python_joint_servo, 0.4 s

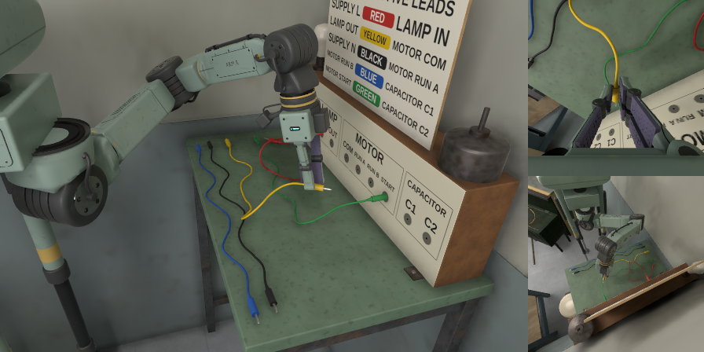R joints -63 101 63 113 -107 -98 -25, 669 7 111, 18 -11 -98, 51 86 -1, 11. Torso joints 565. Base. Camera 465 -607 504, 15 84 -52, 98 -17 1
arm.servo_j([-1.097, 1.769, 1.101, 1.974, -1.867, -1.713, -0.439])
arm.gripper.move(0.011)
torso.move(0.565)
base.move(0.000, 0.000, 0.000)

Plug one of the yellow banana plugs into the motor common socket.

arm.servo_j([-1.184, 1.799, 1.146, 1.874, -1.798, -1.719, -0.649])
arm.gripper.move(0.000)
